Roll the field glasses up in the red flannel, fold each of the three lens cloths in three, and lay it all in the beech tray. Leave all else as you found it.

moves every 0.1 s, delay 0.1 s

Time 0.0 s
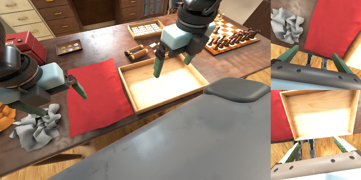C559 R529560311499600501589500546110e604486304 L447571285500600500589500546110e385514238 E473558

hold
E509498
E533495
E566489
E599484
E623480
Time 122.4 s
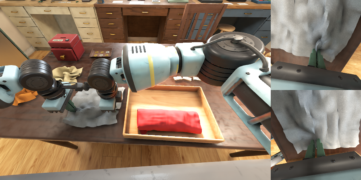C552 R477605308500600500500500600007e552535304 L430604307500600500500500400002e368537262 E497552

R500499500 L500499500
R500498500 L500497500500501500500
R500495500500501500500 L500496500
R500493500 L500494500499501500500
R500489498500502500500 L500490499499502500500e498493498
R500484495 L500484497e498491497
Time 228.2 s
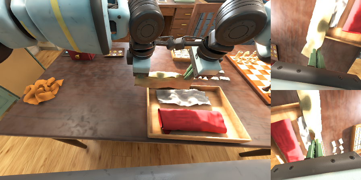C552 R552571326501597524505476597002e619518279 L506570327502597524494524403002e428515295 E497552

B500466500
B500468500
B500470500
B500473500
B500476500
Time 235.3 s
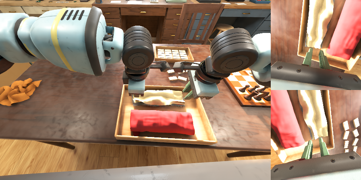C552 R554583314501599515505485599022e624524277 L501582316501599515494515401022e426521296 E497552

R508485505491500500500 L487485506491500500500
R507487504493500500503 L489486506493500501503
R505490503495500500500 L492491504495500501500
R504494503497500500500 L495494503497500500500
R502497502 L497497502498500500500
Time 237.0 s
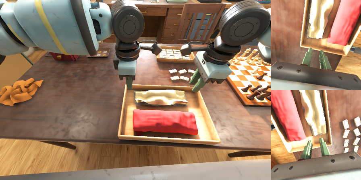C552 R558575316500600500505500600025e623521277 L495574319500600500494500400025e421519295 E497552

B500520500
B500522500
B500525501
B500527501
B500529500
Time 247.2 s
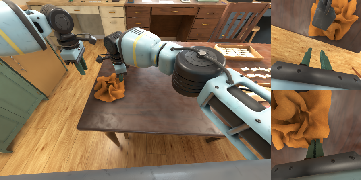C552 R482604354500600500470500595001e536541301 L439582348500600500504500400028e393528285 E497552

R501494500
R500495500
hold
hold
hold
R502497500500501501500 L502501500
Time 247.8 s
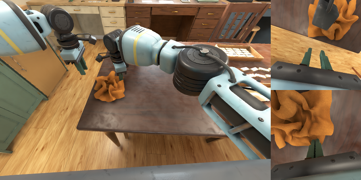C552 R482603354500600500470500595001e537540301 L439582348500600500504500400028e393528285 E497552

R505493501500502501500e508492503 L504502500
R508492502500503502500 L506502500
R510493502499503502500 L507502501
R512495502499503503500 L508503501
R514498502499503503500 L508503501
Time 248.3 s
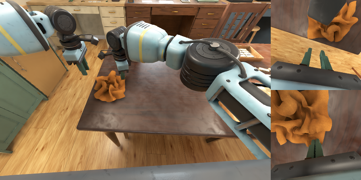C552 R485600354498600500473499596001e542537302 L441582348500600500504500400028e395528286 E497552

R517499502500504503500 L508503501
R519500502500504503500 L509503502
R522499502499504503500 L510503501
R524500502499504503500 L510503501
R525500502499505504500e530497502 L510503501
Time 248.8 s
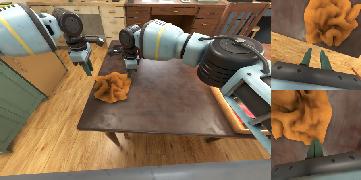C552 R494599355492600500480499598001e556537305 L446584349500600500505500400028e398529288 E497552

R524500502499504504500 L510503501
R523499502499504503500 L509503501
R521500502499504502500 L508504502
R519500502499504502500 L508503502
R516500501499503502500 L507502501e505497502
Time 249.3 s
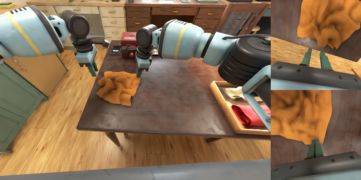C552 R507599357486599499488499599001e570536305 L451586349500600500505500400028e401530290 E497552

R511500501500502502500 L506501500
R507500501500502502500 L505501500
hold
R501500500
hold
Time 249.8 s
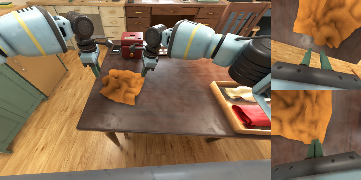C552 R512598357483598499492499600001e577537304 L454586349500600500504500400028e403529291 E497552

R500500500
R500501500
R500503500500498497500 L500500500500501500500
R500505500501495494500
R499508500502494492500 L500500499500502500500
R499511500502493491500e483497502 L500500498500502500500
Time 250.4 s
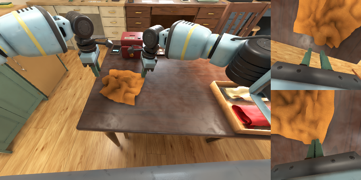C552 R512600357490600500486499599001e573537305 L454586349500600500503500400028e403529291 E497552

R499511500501493491500 L499500498500502500500
R499508500500495493500 L499500498500503500500
R499506500500497496500 L500500497500503500500
R500504500500499499510 L500499497500503500500
R500503501 L500499497500503500500
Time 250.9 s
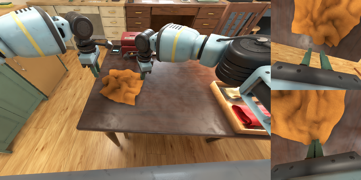C552 R512604357500600500478500598001e567537305 L453586348500600500498500400028e402529290 E497552

R500503502500500500514 L500500497500504500500
L500500497500504500500
R501503501500500500508 L499500497500503500500
R501503502 L500500497500504500500
R500502502 L500500497500504500500
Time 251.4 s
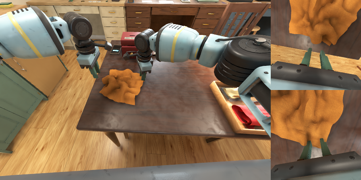C552 R512604358500600500478500598028e566537305 L453586346500600500492500400028e401529290 E497552

R500499502 L501500497500504500500
R500495501500501500500 L501500497500504500500
R500489501500502500500 L501500496500504500500
R500485501500503500500 L501501495500504500500
R501482500501504501500 L501501495500504500500
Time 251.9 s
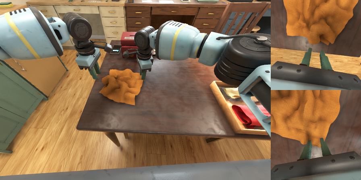C552 R512601358501600500480501598028e566536305 L454586344500600500484500401028e400529289 E497552

R501482498500504501500 L502502495500504500500
R502483497500505500500 L503502495500504500500
R501484495500506500500 L502502495499504500500
R499487491500506500500 L502502494499504500500
R498490487499506500500e507490498 L503503494500504500500
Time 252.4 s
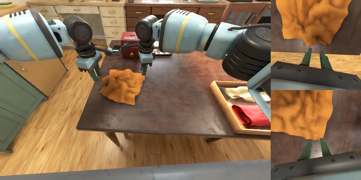C552 R512592356500600500490500599028e569531305 L455587341500600500476500403028e399529289 E497552

R498492481499507500500e509487498 L503503494500504500500
R496493476500507500500e511489498 L503502494500504500500
R495494471500507500500 L504502494500504500500
R493494469500507500500 L504502494500504500500
R493495468499508500500 L503503494500504500500
